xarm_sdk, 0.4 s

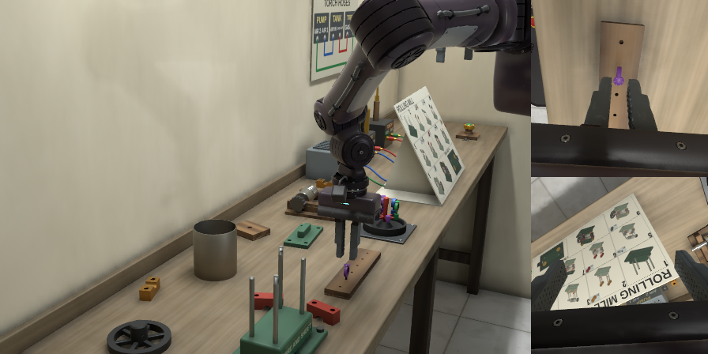R 449 -212 398, 0 0 -100, 0 100 0, 110. L 236 382 73, 0 0 -100, 90 44 0, 16. Base. Camera -541 1198 554, 75 -59 -28, -62 -79 1
right.set_servo_cartesian([448.9, -211.7, 398.4, -179.9, -0.2, 179.9])
right.set_gripper_position(850)
left.set_servo_cartesian([235.8, 381.7, 73.2, -179.9, 0.0, 116.1])
left.set_gripper_position(120)
base.move(0.0, 0.0, 0.0)

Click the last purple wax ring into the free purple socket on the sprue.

right.set_servo_cartesian([448.3, -211.8, 398.7, -179.9, -0.2, 179.9])
left.set_servo_cartesian([235.8, 380.6, 61.0, -179.9, 0.0, 116.6])
left.set_gripper_position(151)
base.move(0.1, 0.0, 0.0)
